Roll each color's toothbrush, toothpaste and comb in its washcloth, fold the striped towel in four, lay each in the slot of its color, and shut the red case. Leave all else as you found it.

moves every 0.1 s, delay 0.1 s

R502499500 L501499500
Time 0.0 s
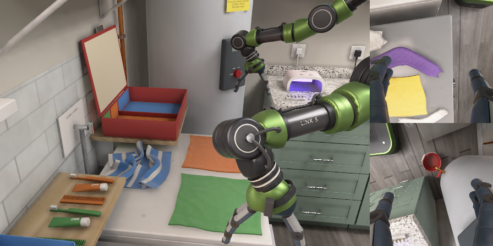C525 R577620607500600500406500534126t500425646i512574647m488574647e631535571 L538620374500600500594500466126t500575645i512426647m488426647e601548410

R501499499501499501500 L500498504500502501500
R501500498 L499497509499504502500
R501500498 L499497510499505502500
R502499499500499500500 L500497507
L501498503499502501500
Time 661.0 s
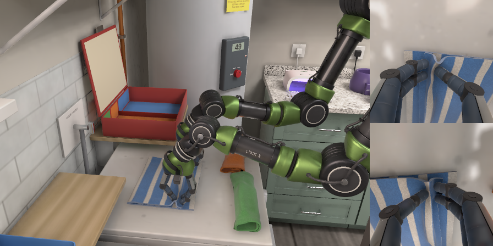C525 R503649496500600500599500486012t500485645i512514646m488514646e605602508 L494649447500600500401500513014t500516645i512486646m488485646e593602415

Rt500490501i500508501m500509501 L503500500t500509501i500492501m500491501
R503501500t500491501i500509501m500509501 L503500500t500509501i500491501m500491501
R503501500t500492500i500509501m500509500 L503501500t500507500i500491500m500492500
R504501499t500492500i500510501m500509500 L503501500t500507500i500491500m500491500
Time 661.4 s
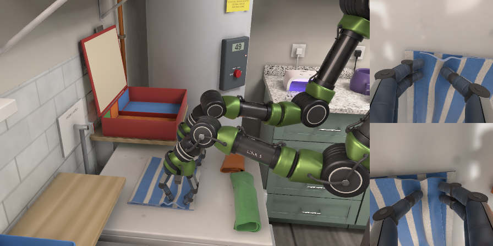C525 R503649495500600500599500486029t500475646i512521646m488521646e606602508 L495649447500600500401500513030t500525646i512478646m488478647e593603415

R504501499m500508500 L504501499i500492500
R504501499t500494500i500509500m500509500 L504500499t500505499i500492500m500492500
R504500500 L505500499
R504500500t500496500i500504500
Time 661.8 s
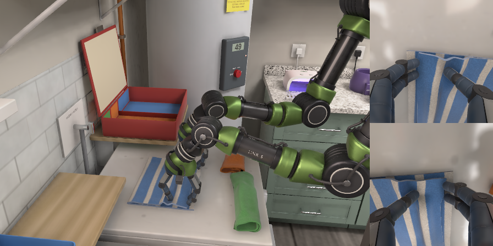C525 R505649495500600500599500486044t500469645i512530647m488531646e607603508 L496649446500600500401500513044t500531645i512470646m488470646e594603415

R504500499t500501500i500498500m500499500 L504500500t500499500i500501500m500501500
R504500499t500507499i500493499m500494500 L505500500t500492499i500506499m500507499
R505500499t500513497i500489498m500490498 L506500499t500487497i500510498m500511498
R505500500 L505500499t500488497i500509498
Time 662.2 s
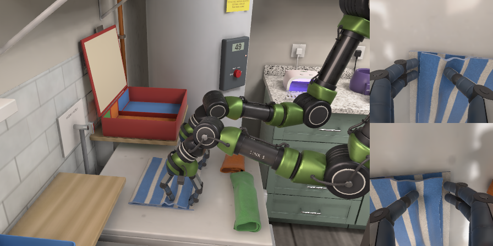C525 R506649495500600500599500486035t500474644i512525646m488527646e608603508 L497649446500600500401500513034t500525644i512474645m488474646e596603414

Rt500506499m500495499 Lt500494499i500506500
Rt500501501m500498501 L502499500t500499501i500502501m500502501
R501499500t500499502i500500501m500500501 Lt500502502m500500501
Rt500498501
hold
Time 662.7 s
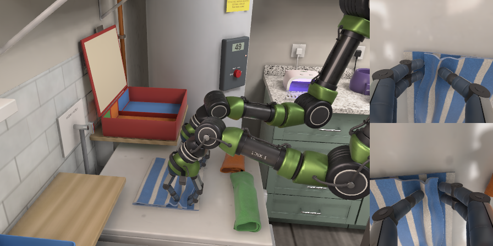C525 R506649495500600500599500486026t500478644i512521646m488523646e608603508 L498649446500600500401500513025t500521644i512479646m488479646e596604414

Rt500498501m500500501 Lt500502501i500499501m500499501
R501498500i500501501 L501497500
R500495500m500500501 L500495500
R500494500t500497500i500502500m500502500 L500493500t500503501i500498500m500498500
R500493500t500496501i500503500m500503500 L500493500t500504501i500497500m500497500
R500493500t500492501i500508500m500507500 L500493500t500508500i500493500m500493500
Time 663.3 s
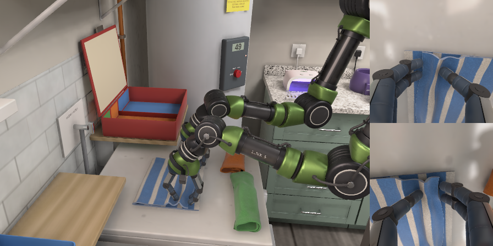C525 R506648495500600500599500486030t500476645i512522646m488524647e608603508 L498648446500600500401500513029t500523645i512477646m488477646e596604414

R500493500t500495500i500505500m500504500 L500494500t500505500i500496500m500496500
R500494500t500495500i500506500m500505500 L499494500t500506500i500494500m500495500
R499494501t500497500 L499494500t500504500m500496500
R499494501t500496500i500504500m500504500 L499494501t500505500i500495500m500496500
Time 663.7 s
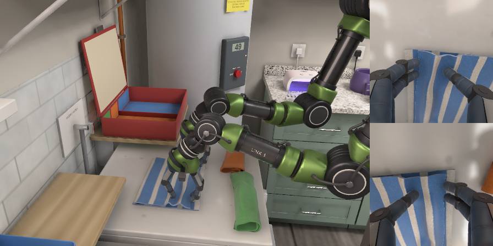C525 R506646495500600500599500486043t500470645i512529647m488529647e607603508 L497646446500600500401500513042t500530645i512471646m488471646e595603414

R499494500t500496500i500504500m500504500 L499494501t500504500i500496500m500496500
R499495500t500496500i500504500m500504500 L499495501t500504500i500496500m500496500
R498495500t500496500i500504500m500504500 L498495500t500504500i500496500m500496500
R497495500t500495500i500505500m500505500 L498495500t500505500i500495500m500495500
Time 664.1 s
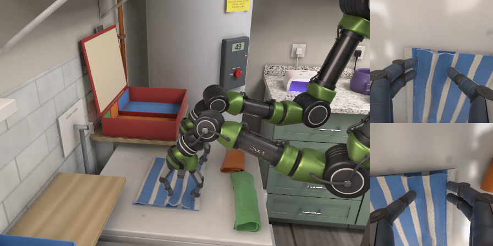C525 R505644495500600500599500486051t500465646i512533647m488534647e606603508 L497644447500600500401500513052t500535645i512466646m488466646e594603415

R497495500 L497495500
R497495500t500494500i500506500m500506500 L497495500t500506500i500494500m500494500
R497495501t500496500i500504500m500504500 L497495500t500504500i500496500m500496500
R497496501t500493500i500508500m500507500 L497495501t500507500i500493500m500493500
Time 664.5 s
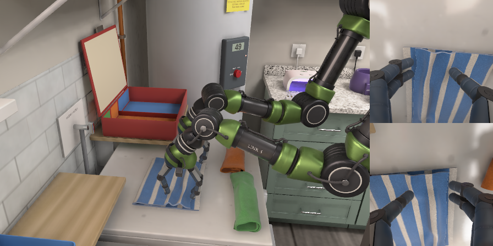C525 R504642495500600500599500486063t500459646i512539647m488539647e605602508 L495642447500600500401500513063t500541645i512461646m488461646e593602415

R497496501i500506500 L497496501m500494500
hold
Li500498500
hold
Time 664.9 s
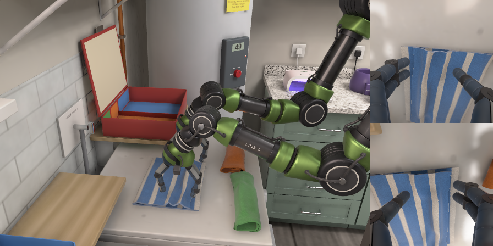C525 R502641496500600500599500486074t500454646i512545647m488545647e604602508 L494641447500600500401500513074t500546645i512455646m488455647e592602415

L501499500
hold
R502499499t500501500i500499500m500499500 L499499501t500499500i500501500m500501500
R509500493499500498500t500504500i500497500m500497500 L493499507500500498500t500495500i500503500m500503500
R517500487499500496500t500503500 L486500514499500496500t500496500
R522501483499500494500t500504500i500497500m500497500 L481500519499500494500t500496500i500503500m500503500
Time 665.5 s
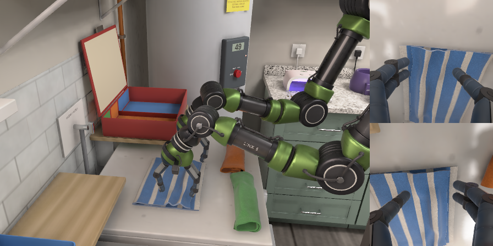C525 R505641494502600499599498486070t500456646i512543647m488543647e605602507 L492641449502600500401502513069t500543645i512457646m488457646e588601417

R523502483499500494500t500508500i500493500m500494500 L481501520499500494500t500492500i500507500m500507500
R521502484499500494500t500502500i500498500m500498500 L482501519499500494500t500498500i500501500m500501500
R520502485499499494500t500506500i500495500m500495500 L485501517499500495500t500495500i500504500m500504500
R517502488499500495500t500499500i500499500m500499500 L487502514500500496500t500502500i500501500m500501500
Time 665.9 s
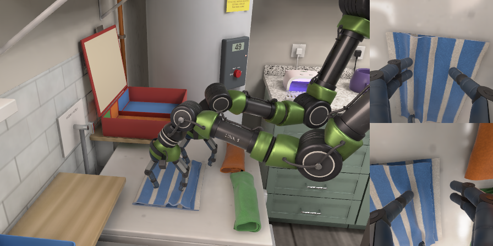C525 R512642488509600499599491487061t500461646i512539647m488539647e607603506 L485642455510600498401510513061t500538645i512461647m488460647e577594422

R514503490499500496500t500501500 L489502511500500497500t500500501i500501500m500501500
R510503493t500498500 L492503508500500498500t500501500m500501500
R507504495500500498500t500499500i500499500m500499500 L495503505i500501500
R504504497 L497504503500500499500
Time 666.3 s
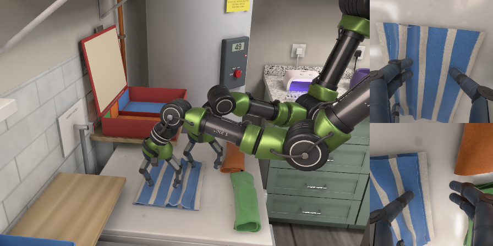C525 R516644485513599498598487487060t500461646i512538647m488538647e608603506 L482644459513599498402513513060t500539646i512462647m488462647e572591425

R502505498t500501500 L499504501t500499500
R501506499 L500506500i500501500m500501500
R501507500 L500507499
R501508500 L501508500
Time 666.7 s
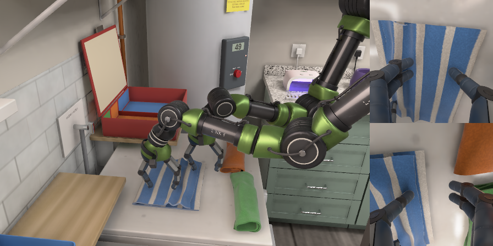C525 R516646484514599498598486487059t500462646i512537647m488537647e608603506 L481646459514599498402514513059t500538646i512462647m488462647e571590425

R500508500 L501507500
R500506500 L501505500
Lt500501500
Rt500499500
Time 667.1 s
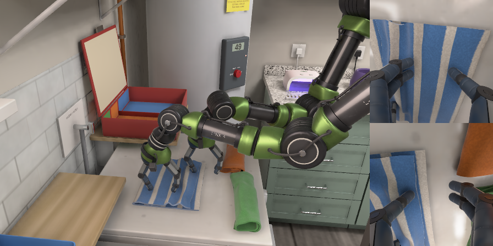C525 R516648485513599498598486487058t500463645i512537647m488537647e609603506 L481648459514599498402514513058t500538646i512463647m488462647e571590425

hold
Rt500498500
hold
R501501501 L501501499
R500501502 L501501498
R498502503501499499500 L502501497
R497502505t500497501 L503501496
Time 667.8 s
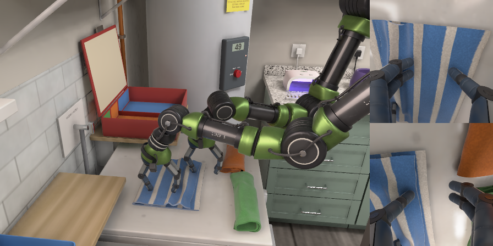C525 R516648485513599498598487487058t500463645i512537647m488537647e608603506 L481648459513599498402514513059t500538645i512463647m488462647e571590425

R495502506 L503501495t500501500
R493501508501500499500 L504501494
R491502509 L505501493
R490502510 L507501493
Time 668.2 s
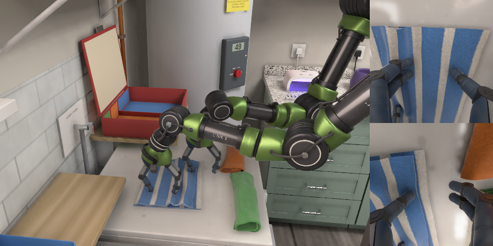C525 R514648487514599499598486487058t500463646i512537647m488537647e606602506 L482648457513599498402513513059t500539645i512463647m488462647e573591424

R489502510502500499500 L508501493
R488502510t500496500 L509500493
R486502510502500499500 L509501493t500499500
R485502510 L510501493
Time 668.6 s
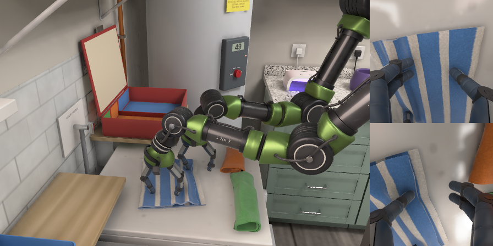C525 R510648490514599501598486487058t500463645i512537647m488537647e602601506 L484648455513599498402513513060t500539645i512463647m488462647e575593422

R485502509502500499500t500496500 L511501495
R485501509 L513500495t500499500
R485501508502500499500 L514501496
R485501508502500499500t500496501 L514501497t500498500
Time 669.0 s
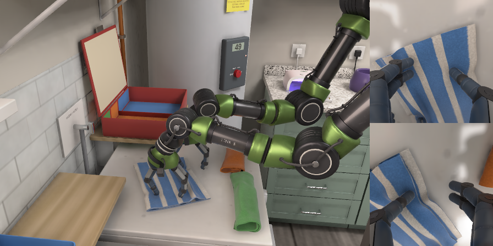C525 R504648493514599503598486487058t500462645i512537647m488537647e597599506 L488648453513599498402513513060t500539645i512463647m488462647e579596421

R485501506t500496501 L514501498
R485502506502500500500 L515501499
R485502505 L516501500t500499501
R486502504 L517500501
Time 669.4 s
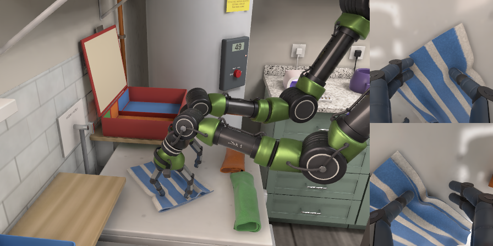C525 R498648495514599505598486487059t500461645i512537647m488537647e592596506 L492648452513599498402513513059t500538645i512463647m488462647e583598420

R486502503 L517500503
R486502503 L516501504
R487502502500500499500 L516501505t500499500
R488502502 L516501506
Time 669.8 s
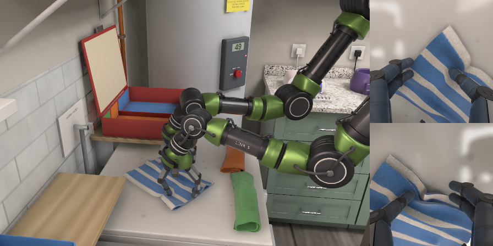C525 R493648496514599505598487487059t500461646i512537647m488537647e587593505 L497648453513599498402513513059t500538646i512463647m488462647e587600419

R488502502 L515501507
R488502502 L514501508
R489502501 L514501508
R492502500 L514501508t500499499
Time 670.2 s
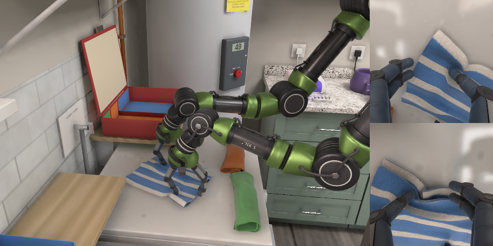C525 R489648496514599505598486487059t500462646i512537647m488537647e583591505 L502648456513599498402513513059t500538646i512463647m488462647e591601419

R495502500 L515501508
R498502500 L516501508
R500502499 L516501508
L516501507
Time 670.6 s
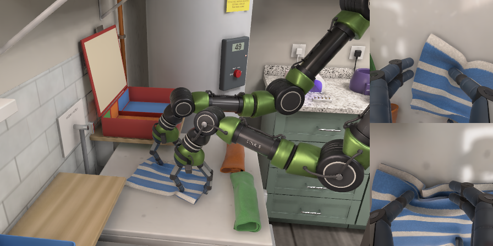C525 R487648496514599505598487487059t500462646i512537647m488537647e581589505 L507648458513599498402513513058t500538645i512463647m488462647e594602419

L513501506
R502502499 L511501505t500500501
L509501504
R503502499 L507501503
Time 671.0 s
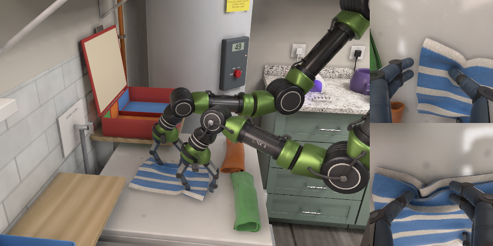C525 R487648496514599505598487487059t500461646i512537647m488537647e581589505 L511648460513599498402513513059t500538645i512463647m488462647e597603418

L505501502
Rt500498500
L502501500
hold
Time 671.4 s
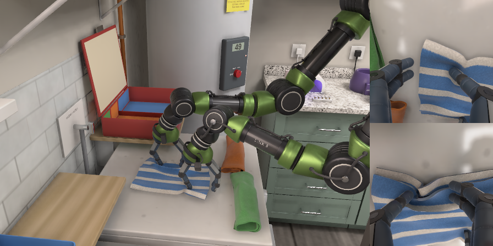C525 R487648496514599505598487487060t500460645i512537647m488537647e582590505 L512648461513599498402513513059t500539646i512463647m488462647e597603418

Rt500499501
R502501500t500499500 Li500501500m500501500
R502498500t500504500i500497500m500497500 L501498500
R502495500t500502500i500499500m500499500 L501495500t500499500
R501492500499500500500t500504500i500497500m500497500 L500492500500501500500t500498500
R500490500499501501500t500501500i500499500m500499500 L499490500500501501500t500499500
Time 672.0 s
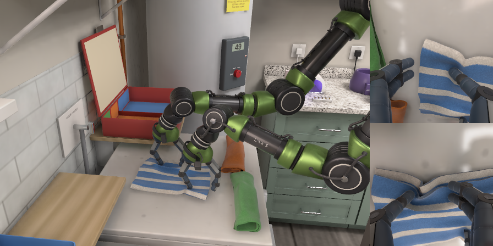C525 R487647496515599505598486487056t500463646i512536647m488536647e582590505 L512647461513599498402514513058t500538646i512463647m488463647e597603418

R500490500499501502500i500501500m500501500 L497489500500500502500t500499500i500501500m500501500
R500490500499501502500i500499500m500499500 L496489501500500502500
R499492500500500503500m500499500 L492490501500500503500t500496500i500503500m500503500
R497492500500500504500i500499500m500499500 L488490502501500503500t500497500i500503500m500503500
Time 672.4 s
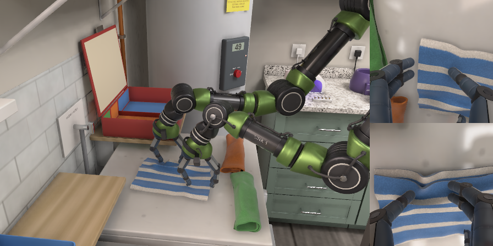C525 R486644496512599504598489486055t500463645i512535647m488535647e583590505 L510643461511599498402511514056t500537646i512464647m488464647e596603419

R495492500500500505500t500504499i500497499m500497499 L480490502501500504500t500495499i500504499m500504499
R492492500500500505500t500503500i500497500m500496500 L474490503501500505500t500497500i500503500m500503500
R490493500500500505500t500503500m500497500 L468490504500500506500t500496500
R489494500500500505500t500507499i500494499m500494499 L465491504500500506500t500493499i500505500m500505500
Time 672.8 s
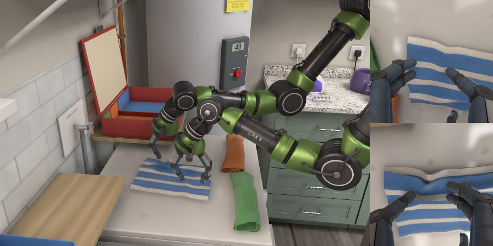C525 R484641495506600504599494486049t500466645i512532646m488532647e583591505 L502640462506600499401506514047t500532646i512468646m488468646e591601421

R489495501500500504500t500501500i500499500m500499500 L463492504501500505500t500498500i500501500m500501500
R489496501500500504500t500505499i500496499m500496499 L464495504t500495499i500505499m500505499
R489497501t500502501i500498501m500498501 L467497504501500502500t500500501i500503500m500503500
R490499500499500501500t500503500i500498500m500498500 L470499504t500497500
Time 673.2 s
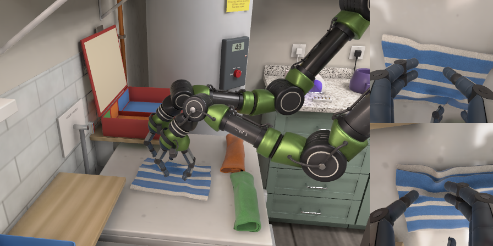C525 R479640496502600504599499486040t500471645i512529646m488528646e581589505 L489638464502600500401502514038t500527645i512472646m488472646e582596424

R491499500t500507498i500494499m500494499 L471500503t500500501i500502501m500502501
R491499501498500500500t500501500i500499500m500499500 L471500503t500496499i500502500m500502500
R491500501t500503500i500497500m500497500 L471501503t500491498i500506499m500506499
R491501501498500501500t500500502i500499501m500499501 L472502503t500499500i500501500m500502500
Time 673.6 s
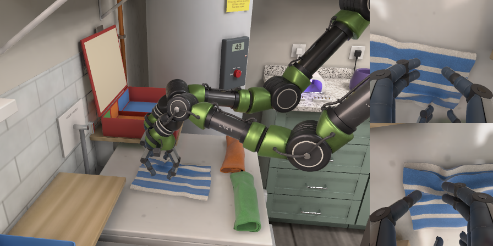C525 R476640496502600502599498486034t500475645i512526646m488525646e578587505 L478639465501600500401501514031t500523645i512475646m488475646e573591427

R490501500t500500501i500500501m500500501 L472504503t500497500i500503500m500503500
R492501501498500501500t500504499i500497499m500497499 L473505503t500502501
R494500501t500502500i500497500m500497500 L482504502t500497500m500502500
Rt500504499i500497499m500497499 Lt500501500
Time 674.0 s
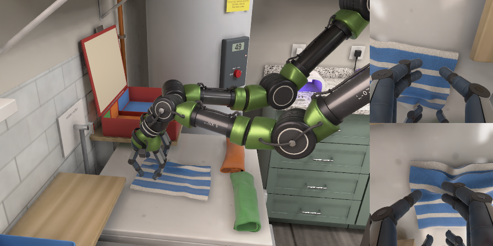C525 R472641496501600500599499486029t500477645i512523646m488523646e575585505 L468641466501600500401501514027t500522645i512477646m488477646e565584429

Rt500508498i500494499m500494499 L499499500t500501500
Rt500501500i500499500m500499500
Rt500497501i500501501m500501501
Ri500502501
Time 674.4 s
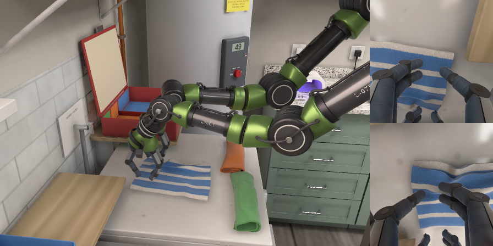C525 R472641496501600500599499486024t500480645i512521646m488520646e575584505 L468641466501600500401501514028t500523645i512478646m488478646e565584429

hold
R499501501 L499502501
R497505503 L495505504500500501500
R495508506 L492508506
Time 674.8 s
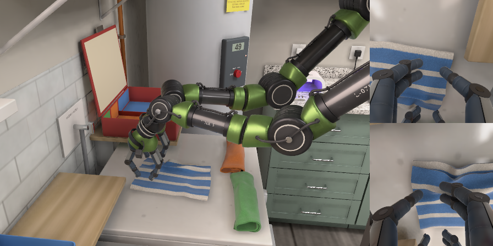C525 R471642497501600500599499486027t500477645i512522646m488521647e574584505 L467642467501600500401501514028t500523645i512478646m488478646e564583430

R494509507 L492509506
R495508506500500501500 L493508505
R496507504 L496508504
R499507502 L498506502500500501500
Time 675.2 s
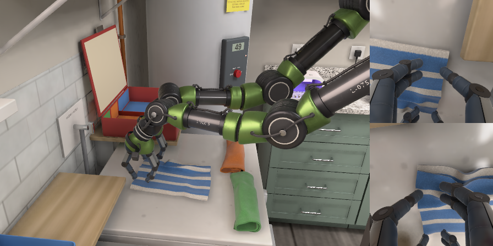C525 R469645499501600500599499486027t500477645i512522646m488522647e572582506 L464645469500600500401500514028t500523645i512478646m488478646e560579432

R500506500 L500506501
R501505500 L500505500
R501505500 L501505500
R501505500 L501505499
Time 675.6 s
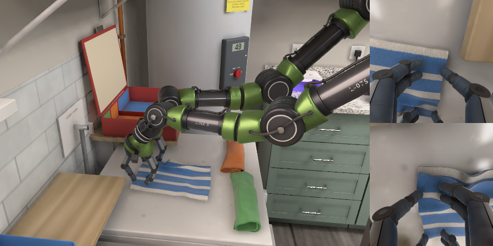C525 R469647499500600500599500486027t500477645i512522646m488522647e572582506 L463647469500600500401500514028t500523645i512478646m488478646e560578432

R501504500 L501504499
hold
R502501500
hold
hold
